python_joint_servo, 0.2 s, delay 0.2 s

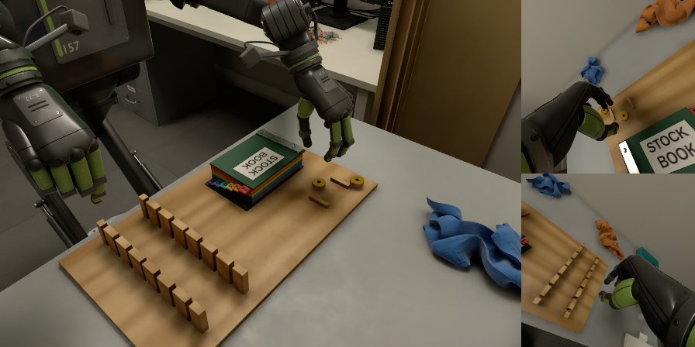R joints 95 63 -79 125 -112 84 -118, 455 -232 979, 0 0 -100, 100 0 0, 7, tips 15 31 125, 16 62 125, 7 44 74, -10 40 66, -22 38 60. L joints 66 32 -57 98 43 -88 49, 569 132 898, -1 -1 -100, -100 5 1, 36, tips 15 -21 124, 23 -72 126, 6 -72 125, -10 -40 66, -22 -39 60. Torso joints 338. Base. Camera 870 -370 1314, -51 58 -64, 75 66 -1
right.servo_j([1.663, 1.096, -1.387, 2.175, -1.953, 1.457, -2.063])
right.gripper.move(0.007)
right.move_thumb(0.015, 0.031, 0.125)
right.move_index(0.016, 0.062, 0.125)
right.move_middle(0.007, 0.044, 0.074)
right.move_ring(-0.010, 0.040, 0.066)
right.move_little(-0.022, 0.038, 0.060)
left.servo_j([1.154, 0.562, -0.994, 1.718, 0.749, -1.530, 0.862])
left.gripper.move(0.036)
left.move_thumb(0.015, -0.021, 0.124)
left.move_index(0.023, -0.072, 0.126)
left.move_middle(0.006, -0.072, 0.125)
left.move_ring(-0.010, -0.040, 0.066)
left.move_little(-0.022, -0.039, 0.060)
torso.move(0.338)
base.move(0.000, 0.000, 0.000)

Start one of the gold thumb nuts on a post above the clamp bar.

right.servo_j([1.662, 1.098, -1.388, 2.177, -1.955, 1.455, -2.063])
right.move_index(0.016, 0.063, 0.126)
right.move_ring(-0.010, 0.041, 0.066)
right.move_little(-0.021, 0.039, 0.059)
left.servo_j([1.086, 0.528, -1.062, 1.664, 0.617, -1.485, 1.003])
left.move_index(0.023, -0.072, 0.125)
left.move_ring(-0.009, -0.041, 0.066)
left.move_little(-0.021, -0.039, 0.060)
torso.move(0.339)
